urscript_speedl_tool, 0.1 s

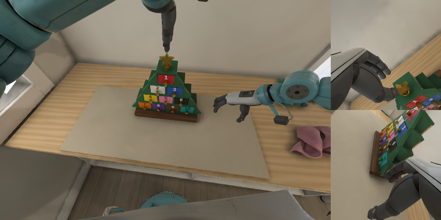R 246 429 292, 0 100 1, -84 -1 55, 77, tips 15 1 125, 21 92 126, 4 93 125. L 6 189 384, 3 100 8, -8 8 -99, 34, tips 16 -22 124, 21 -71 125, 4 -71 125. Base. Camera 1311, 0 81 59, 100 0 0

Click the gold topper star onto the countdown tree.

speedl(in_tool([0.000, 0.000, 0.000, 0.00, 0.00, 0.00]), a=5) # right
rq_move(52) # right
set_thumb([0.000, 0.000, 0.000]) # right
set_index([0.000, 0.000, 0.000]) # right
set_middle([0.000, 0.000, 0.000]) # right
speedl(in_tool([0.003, 0.017, -0.146, 0.00, 0.00, 0.00]), a=5) # left
rq_move(166) # left
set_thumb([0.000, 0.000, 0.000]) # left
set_index([0.000, 0.000, 0.000]) # left
set_middle([0.000, 0.000, 0.000]) # left
set_base([0.000, 0.000, 0.00])
